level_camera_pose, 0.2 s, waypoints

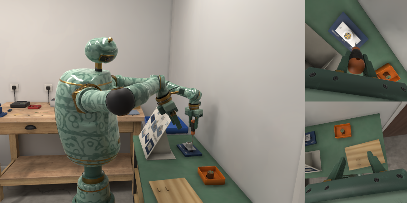R 121 333 1057, 47 88 11, 23 0 -97, 59. L 283 487 1517, 5 100 5, 70 0 -72, 32. Base. Camera 686, 1 21 98, 100 -4 0
R530583514547588511523500403059 L571622629505600505570500428032 B500500500

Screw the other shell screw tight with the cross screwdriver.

L571622629505600505570501428000
